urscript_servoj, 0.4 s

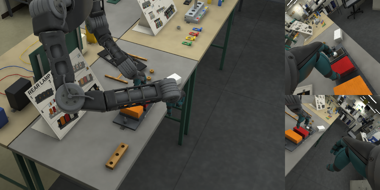R joints 27 44 -39 92 -101 64 126, 503 -211 291, 0 0 -100, 26 97 0, 44, tips 15 17 124, 24 75 125, 6 77 125, -10 40 66. L joints -6 3 -48 89 -31 -102 122, 292 73 126, -3 -5 -100, -26 -97 5, 72, tips 15 -3 124, 24 -90 125, 6 -91 125, -10 -40 66. Torso joints 651. Base. Camera 587 -1222 1280, -15 73 -67, 98 20 0
servoj([0.4626, 0.7736, -0.6814, 1.6015, -1.7557, 1.1240, 2.1992]) # right
rq_move(138) # right
set_thumb([0.015, 0.017, 0.124]) # right
set_index([0.024, 0.075, 0.125]) # right
set_middle([0.006, 0.077, 0.125]) # right
set_ring([-0.010, 0.040, 0.066]) # right
servoj([-0.1055, 0.0529, -0.8337, 1.5612, -0.5368, -1.7869, 2.1216]) # left
rq_move(63) # left
set_thumb([0.015, -0.003, 0.124]) # left
set_index([0.024, -0.090, 0.125]) # left
set_middle([0.006, -0.091, 0.125]) # left
set_ring([-0.010, -0.040, 0.066]) # left
set_torso([0.651])
set_base([0.000, 0.000, 0.0000])

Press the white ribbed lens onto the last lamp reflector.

rq_move(137) # right
set_thumb([0.015, 0.016, 0.124]) # right
servoj([-0.1242, 0.1523, -0.7715, 1.7033, -0.4966, -1.8087, 2.0421]) # left
